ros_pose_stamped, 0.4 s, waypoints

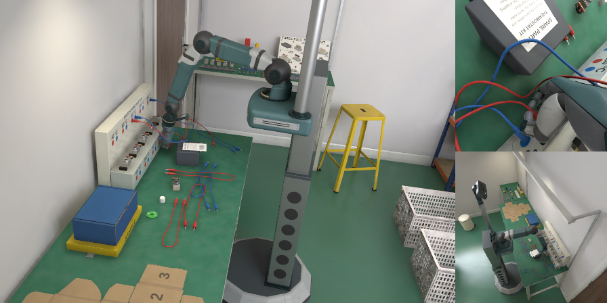R 576 -100 830, 29 -60 -74, -6 76 -65, 1, tips 18 31 106, 20 51 108, 7 44 74. Base. Camera -49 1718 1824, 15 -87 -47, -97 -21 8
pose: {position: {x: 0.5759, y: -0.1005, z: 0.8302}, orientation: {x: -0.078, y: 0.929, z: -0.336, w: 0.130}}
gripper: {position: 0.0010}
thumb: {thumb_x: 0.0176, thumb_y: 0.0314, thumb_z: 0.1060}
index: {index_x: 0.0196, index_y: 0.0512, index_z: 0.1080}
middle: {middle_x: 0.0066, middle_y: 0.0436, middle_z: 0.0740}
base: {forward: 0.0000, left: 0.0000, turn_left: 0.000}

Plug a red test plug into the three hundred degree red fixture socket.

pose: {position: {x: 0.5934, y: -0.1011, z: 0.8327}, orientation: {x: -0.078, y: 0.930, z: -0.336, w: 0.131}}
gripper: {position: 0.0003}
thumb: {thumb_x: 0.0195, thumb_y: 0.0502, thumb_z: 0.0966}
index: {index_x: 0.0224, index_y: 0.0361, index_z: 0.0964}
middle: {middle_x: 0.0066, middle_y: 0.0436, middle_z: 0.0710}
base: {forward: -0.0003, left: 0.0000, turn_left: 0.000}
